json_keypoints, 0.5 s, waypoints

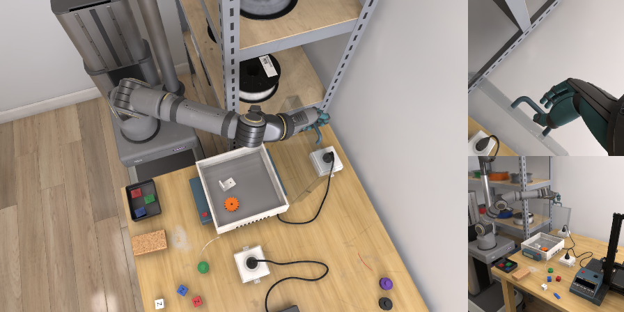R 400 482 1095, -2 53 -85, 0 85 53, 21, tips 12 22 105, 18 56 105, 3 57 105. Camera 735 154 1821, -40 12 -91, 32 95 -1
{"arm": {"points": [402.5, 418.6, 1197.0, 400.2, 464.3, 1084.2, 400.3, 499.5, 1106.1], "thumb": [12.5, 22.4, 104.7], "index": [17.6, 56.2, 105.5], "middle": [3.5, 56.5, 105.4]}}

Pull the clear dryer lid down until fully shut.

{"arm": {"points": [402.3, 424.6, 1187.3, 400.2, 478.3, 1079.4, 400.3, 497.6, 1091.4], "thumb": [12.6, 30.5, 104.8], "index": [17.6, 45.1, 105.6], "middle": [3.5, 47.0, 105.4]}}
